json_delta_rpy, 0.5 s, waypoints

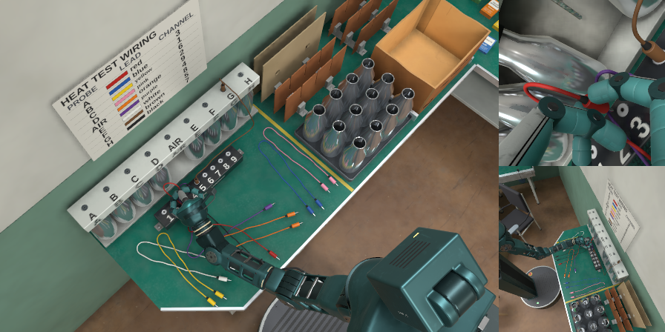R 685 -4 102, 89 -29 -34, -35 4 -94, 22, tips 0 30 106, 13 8 135, -11 6 136. Base. Camera 190 252 1505, 24 -30 -92, -77 -64 1

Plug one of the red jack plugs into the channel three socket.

{"arm": {"position": {"x": 2.7, "y": -2.3, "z": -20.2}, "rotation": {"roll": 0.1, "pitch": 0.7, "yaw": -2.0}, "grip": 0.05, "thumb": {"thumb_x": 0.0, "thumb_y": -0.1, "thumb_z": 0.1}, "index": {"index_x": -8.6, "index_y": -5.3, "index_z": -6.3}, "middle": {"middle_x": 9.9, "middle_y": -5.2, "middle_z": -7.5}}, "base": {"forward": 0.1, "left": 0.0, "turn_left": 0.0}}
